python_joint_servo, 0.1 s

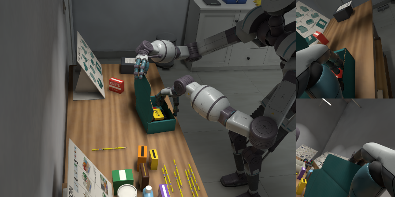R joints 68 32 -33 89 110 -45 -49, 823 -37 238, 23 72 -65, 34 57 75, 86, tips 21 5 153, 30 111 155, 5 111 155. L joints 82 40 -68 108 67 -60 -3, 669 6 62, 0 0 -100, -43 90 0, 100, tips 21 2 153, 30 -118 155, 6 -118 155. Torso joints 451. Base. Camera 1209 1432 1147, -23 -79 -56, -97 24 7
right.servo_j([1.191, 0.567, -0.575, 1.561, 1.911, -0.778, -0.855])
right.gripper.move(0.086)
right.move_thumb(0.021, 0.005, 0.153)
right.move_index(0.030, 0.111, 0.155)
right.move_middle(0.005, 0.111, 0.155)
left.servo_j([1.435, 0.690, -1.182, 1.880, 1.175, -1.049, -0.052])
left.gripper.move(0.100)
left.move_thumb(0.021, 0.002, 0.153)
left.move_index(0.030, -0.118, 0.155)
left.move_middle(0.006, -0.118, 0.155)
torso.move(0.451)
base.move(0.000, 0.000, 0.000)

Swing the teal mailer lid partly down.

right.servo_j([1.203, 0.535, -0.548, 1.522, 1.959, -0.894, -1.034])
right.move_index(0.030, 0.110, 0.155)
left.servo_j([1.440, 0.687, -1.185, 1.855, 1.249, -1.040, -0.186])
